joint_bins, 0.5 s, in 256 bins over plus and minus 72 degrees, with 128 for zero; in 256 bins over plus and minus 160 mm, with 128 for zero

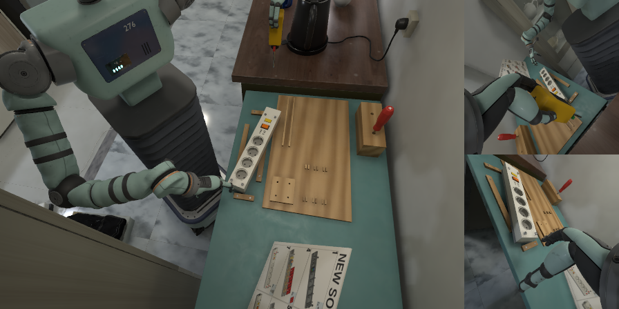R joints 34 29 -38 101 75 -82 12, 439 -48 109, 0 0 -100, 47 88 0, 81, tips 13 -10 103, 18 89 104, 3 90 105. L joints -39 72 58 118 156 -110 -18, 220 446 325, 0 0 -100, -44 90 0, 37, tips 13 -14 104, 18 -64 105, 3 -62 105. Torso joints 370. Base. Camera 734 -151 819, -43 28 -86, 67 74 -9

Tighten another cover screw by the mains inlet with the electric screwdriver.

129 127 128 127 128 128 128 255 128 128 128 128 128 128 128 128 128 128 128 127 127 128 128 127 71 128 128 128 128 128 128 128 128 128 128 129 129 129
